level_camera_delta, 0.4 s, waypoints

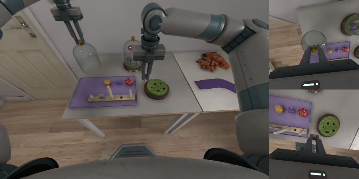R 58 359 362, 0 100 0, 100 0 6, 14. L -342 287 600, 1 100 -1, 100 0 5, 27. Base. Head -3 52. Camera 535, 0 79 61, 100 0 0

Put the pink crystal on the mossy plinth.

R606507521500500499486 L500498499500500500473
